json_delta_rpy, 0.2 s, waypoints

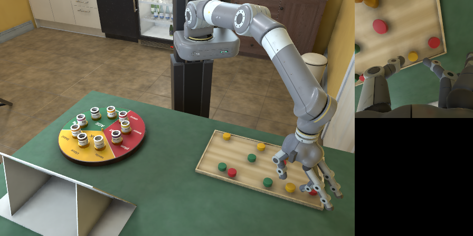R 820 129 60, 4 2 -100, 85 52 5, 46, tips 0 -35 176, 30 124 157, 0 34 178, -30 124 157. Base. Camera 1351 -338 769, -78 14 -60, 18 98 -1

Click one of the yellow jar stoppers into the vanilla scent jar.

{"arm": {"position": {"x": -0.1, "y": -0.9, "z": -13.2}, "thumb": {"thumb_x": 0.0, "thumb_y": -0.2, "thumb_z": -0.1}, "index": {"index_x": 0.0, "index_y": -0.4, "index_z": 0.4}, "middle": {"middle_x": 0.0, "middle_y": 0.3, "middle_z": -0.7}, "ring": {"ring_x": 0.0, "ring_y": 0.1, "ring_z": -0.1}}, "base": {"forward": -0.1, "left": 0.0, "turn_left": 0.0}}
